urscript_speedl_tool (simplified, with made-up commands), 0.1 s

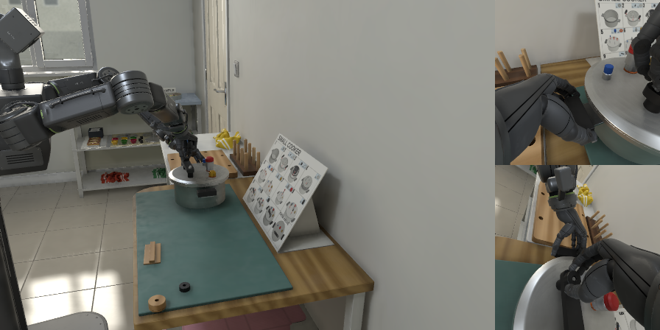R -230 457 1403, 0 100 0, 31 0 95, 21, tips 12 21 104, 21 53 105, 5 56 105, -9 36 47, -18 35 43. L -214 532 1493, 18 77 -62, -96 0 -27, 60, tips 13 -3 105, 18 -76 105, 4 -76 106, -11 -76 102, -23 -77 91. Base. Camera 624, 0 33 94, 100 0 0

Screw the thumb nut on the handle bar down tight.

right: speedl(in_tool([0.000, 0.000, 0.000, 0.00, 0.00, 0.00]), a=5)
right: rq_move(179)
right: set_thumb([-0.004, -0.013, 0.001])
right: set_index([0.002, 0.012, 0.001])
right: set_middle([0.000, 0.011, 0.000])
right: set_ring([0.000, 0.000, 0.000])
right: set_little([0.000, 0.000, 0.000])
left: speedl(in_tool([0.000, 0.000, 0.000, 0.00, 0.00, 0.00]), a=5)
left: rq_move(111)
left: set_thumb([0.000, 0.000, 0.000])
left: set_index([0.000, 0.000, 0.000])
left: set_middle([0.000, 0.000, 0.000])
left: set_ring([0.000, 0.000, 0.000])
left: set_little([0.000, 0.000, 0.000])
set_base([0.000, 0.000, 0.00])
